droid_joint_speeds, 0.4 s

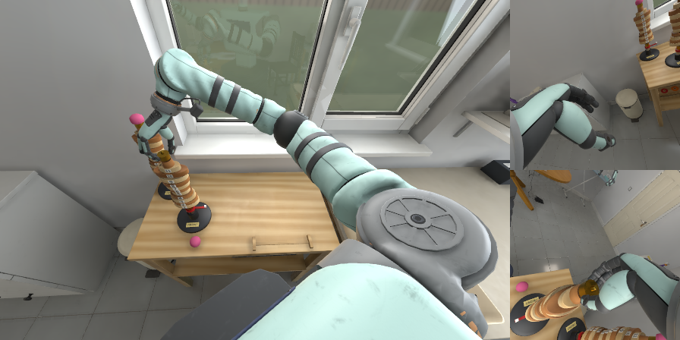R joints 75 34 -41 80 127 -102 -5, 498 -26 367, 0 -1 -100, -6 100 -1, 22, tips 12 23 104, 19 58 105, 3 58 105. L joints -44 63 77 121 136 -103 36, 220 500 406, 0 -21 -98, -100 -1 0, 51, tips 12 -7 104, 18 -71 105, 3 -71 105. Torso joints 315. Base. Head -33 45. Camera 90 -42 683, 55 -38 -74, -54 -84 3

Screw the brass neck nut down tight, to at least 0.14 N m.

[0.11, 0.32, -0.40, 0.86, -1.31, 0.41, 2.55, 0.91, 0.000, 0.000, 0.000, 0.000, 0.000, 0.000, 0.000, 0.000, 0.000, 0.00, 0.01, 0.01, -0.01, 0.01, 0.00, 0.00, 0.36, 0.000, 0.000, 0.000, 0.000, 0.000, 0.000, 0.000, 0.000, 0.000, -0.005, 0.000, 0.000, 0.000, 0.00, 0.00]
